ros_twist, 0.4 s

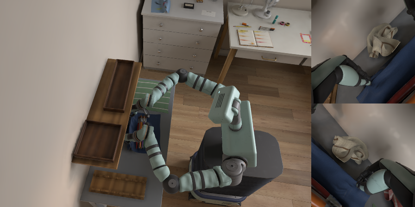R 715 -104 838, 7 0 -100, 100 6 7, 0, tips 13 36 103, 18 46 105, 4 45 104. L 704 77 840, 9 0 -100, -99 -7 -9, 0, tips 13 -34 106, 17 -39 105, 5 -41 107. Base. Camera 523 629 2111, 3 -55 -83, -99 -12 4

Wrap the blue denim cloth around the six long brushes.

right_twist: {linear: {x: -0.046, y: 0.000, z: 0.028}, angular: {x: 0.02, y: -0.24, z: 0.00}}
right_gripper: {position: 0.000}
right_thumb: {thumb_x: 0.000, thumb_y: 0.000, thumb_z: 0.000}
right_index: {index_x: 0.000, index_y: 0.000, index_z: 0.000}
right_middle: {middle_x: 0.000, middle_y: 0.000, middle_z: 0.000}
left_twist: {linear: {x: -0.046, y: 0.001, z: 0.030}, angular: {x: 0.03, y: -0.21, z: -0.02}}
left_gripper: {position: 0.000}
left_thumb: {thumb_x: 0.000, thumb_y: 0.000, thumb_z: 0.000}
left_index: {index_x: 0.000, index_y: 0.000, index_z: 0.000}
left_middle: {middle_x: 0.000, middle_y: 0.000, middle_z: 0.000}
cmd_vel: {linear: {x: 0.000, y: 0.000}, angular: {z: 0.000}}
